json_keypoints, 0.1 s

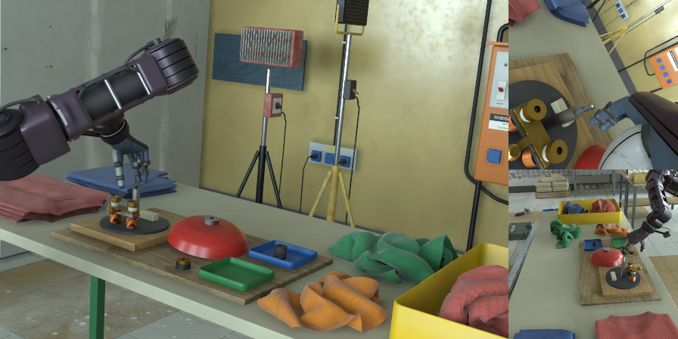R 488 -56 152, 5 -23 -97, 98 20 0, 75, tips 13 -4 104, 20 82 106, 5 85 105, -9 34 55, -18 33 50. Base. Camera -644 -1061 505, 84 51 -20, 53 -84 7
{"arm": {"points": [481.8, -28.6, 268.2, 441.6, -65.9, 151.4, 534.3, -46.9, 151.8], "thumb": [12.7, -3.7, 104.3], "index": [19.8, 82.2, 105.9], "middle": [5.4, 84.8, 105.1], "ring": [-8.5, 34.1, 55.1], "little": [-18.1, 33.2, 49.8]}, "base": [0.0, 0.0, 0.000]}

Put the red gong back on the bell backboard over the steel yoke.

{"arm": {"points": [502.6, -70.0, 264.9, 468.1, -95.0, 146.5, 543.0, -83.7, 146.6], "thumb": [12.6, 6.7, 104.2], "index": [19.8, 73.0, 105.6], "middle": [5.4, 73.4, 105.6], "ring": [-8.5, 33.9, 55.2], "little": [-17.6, 33.3, 49.2]}, "base": [0.1, 0.0, 0.000]}
